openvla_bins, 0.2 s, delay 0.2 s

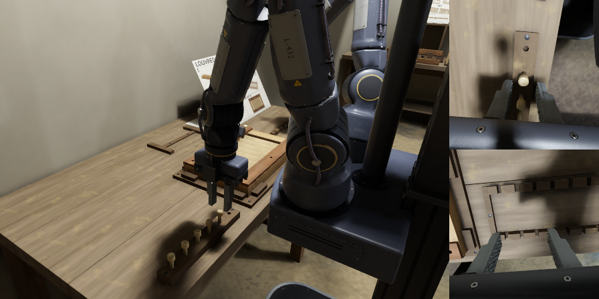R 266 -188 1239, -2 90 44, 54 -36 76, 60. L -10 120 748, -2 90 44, 84 26 -48, 30. Base. Camera 1338, 2 -90 -44

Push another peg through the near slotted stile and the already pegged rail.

128 128 128 128 128 128 138 128 134 131 128 128 128 71 128 128 128
